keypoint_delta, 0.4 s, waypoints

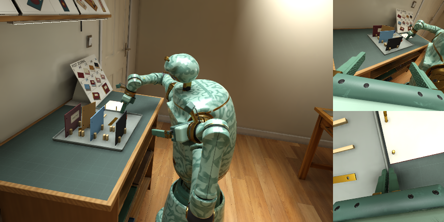R -209 613 1479, -30 95 4, 13 0 99, 5. L 48 387 816, -63 32 71, 75 -1 66, 110. Base. Camera 632, 4 37 93, 99 -11 0

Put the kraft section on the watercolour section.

R482500351500499505499499496 L499500500 B500500500
